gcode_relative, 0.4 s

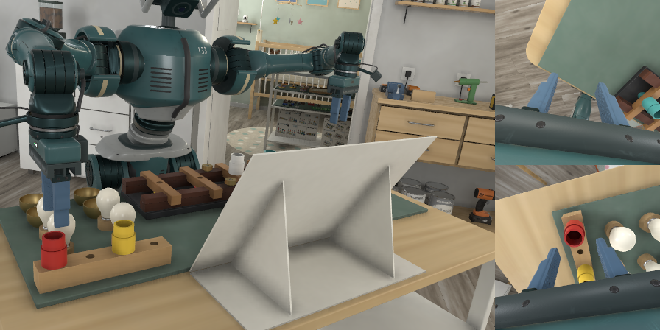R 592 -455 133, 0 1 -100, -100 1 0, 54. L 362 386 190, 0 0 -100, 34 -94 1, 56. Base. Camera 1290 -630 444, -76 58 -30, 58 81 10

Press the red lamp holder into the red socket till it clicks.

T1 G91 G1 X2.3 Y-4.9 Z-14.8
